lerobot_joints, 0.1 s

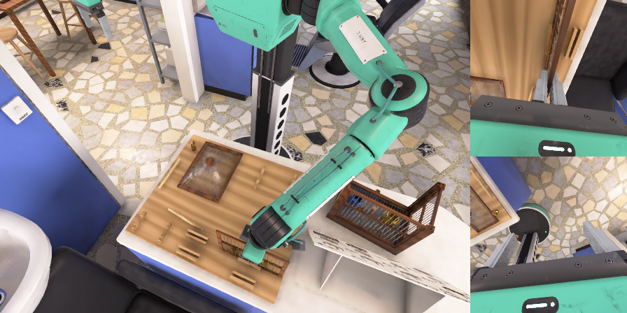R joints 104 70 -91 120 -80 98 -129, 475 -348 468, 0 0 -100, 0 -100 0, 110. L joints 84 55 -115 72 109 -55 115, 647 457 172, 6 -20 -98, 96 28 0, 5. Torso joints 885. Base. Camera 840 585 930, -44 -39 -81, -65 76 -2
{"right_j1.pos": 104.4, "right_j2.pos": 69.8, "right_j3.pos": -91.5, "right_j4.pos": 119.6, "right_j5.pos": -79.7, "right_j6.pos": 97.9, "right_j7.pos": -129.5, "right_grip.pos": 100, "left_j1.pos": 84.5, "left_j2.pos": 55.3, "left_j3.pos": -114.5, "left_j4.pos": 72.0, "left_j5.pos": 108.7, "left_j6.pos": -55.2, "left_j7.pos": 115.5, "left_grip.pos": 5, "t1.pos": 884.9, "forward.pos": 0.0, "left.pos": 0.0, "turn_left.pos": 0.0}

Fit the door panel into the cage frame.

{"right_j1.pos": 104.4, "right_j2.pos": 69.8, "right_j3.pos": -91.5, "right_j4.pos": 119.7, "right_j5.pos": -79.7, "right_j6.pos": 97.9, "right_j7.pos": -129.4, "right_grip.pos": 100, "left_j1.pos": 86.6, "left_j2.pos": 56.7, "left_j3.pos": -114.0, "left_j4.pos": 74.0, "left_j5.pos": 107.8, "left_j6.pos": -57.3, "left_j7.pos": 116.7, "left_grip.pos": 0, "t1.pos": 885.0, "forward.pos": 0.0, "left.pos": 0.0, "turn_left.pos": 0.0}
